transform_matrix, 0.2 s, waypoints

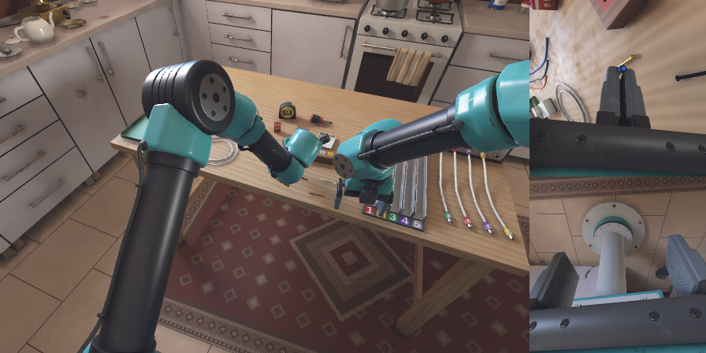R 513 -133 157, 0 0 -100, 0 -100 0, 94. L 758 59 68, 64 21 -74, -65 -36 -67, 3. Camera 49 15 702, 68 13 -72, 18 -98 0
right matrix: 1.000 0.000 0.000 0.513 0.000 -1.000 0.000 -0.133 0.000 0.000 -1.000 0.157; gripper: 0.094
left matrix: 0.408 -0.653 0.638 0.758 -0.908 -0.361 0.211 0.059 0.093 -0.666 -0.740 0.068; gripper: 0.003

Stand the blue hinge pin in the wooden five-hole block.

left matrix: 0.522 -0.518 0.678 0.773 -0.780 -0.612 0.133 0.041 0.345 -0.598 -0.723 0.071; gripper: 0.000
